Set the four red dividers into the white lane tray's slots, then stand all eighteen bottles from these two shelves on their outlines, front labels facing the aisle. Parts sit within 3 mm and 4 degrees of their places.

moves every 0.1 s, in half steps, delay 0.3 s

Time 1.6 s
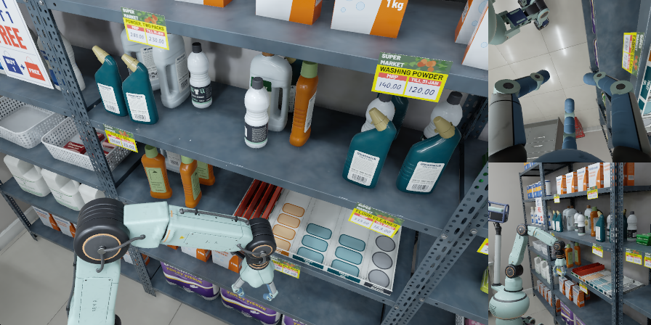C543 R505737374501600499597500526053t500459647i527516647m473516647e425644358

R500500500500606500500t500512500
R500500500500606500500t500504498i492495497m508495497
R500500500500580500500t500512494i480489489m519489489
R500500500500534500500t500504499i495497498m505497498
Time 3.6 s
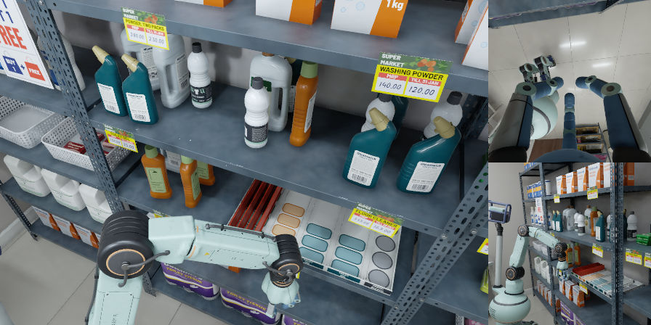C543 R520737361500600499548499412024t500480647i517510647m483510646e439644350

B485465482
B485464482
B484463482
B484463482
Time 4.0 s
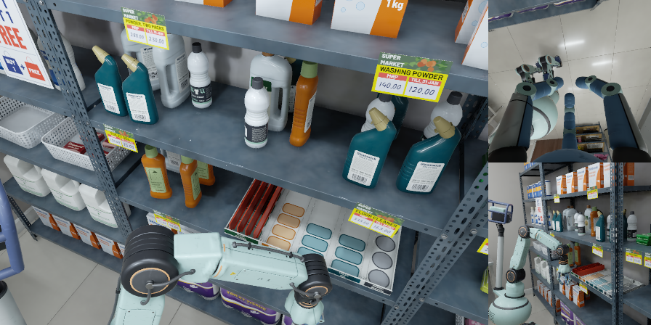C543 R535737347500600499544499410024t500480647i517510647m483510646e452644341

B484463481
B484463481
B483462481
B483462481
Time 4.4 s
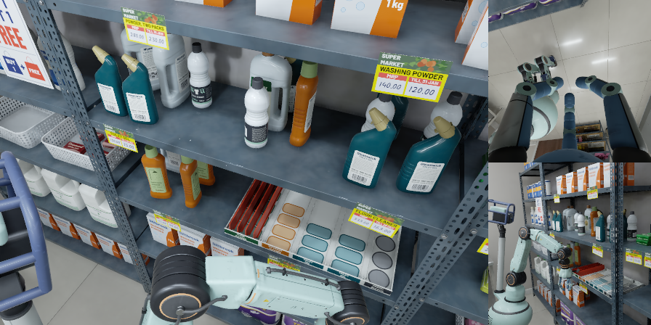C543 R550737331500600499539499408024t500480647i517510647m483510646e468644330

B484462481
B485464482
B485465483
B485467484
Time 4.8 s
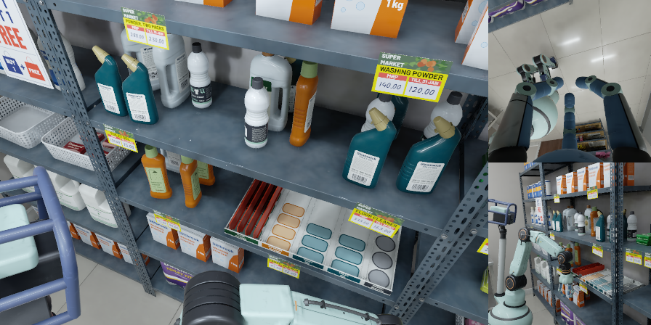C543 R564737316500600499534499406024t500480647i517510647m483510646e483644317

B486468484
B488471485
B489473486
B489475488
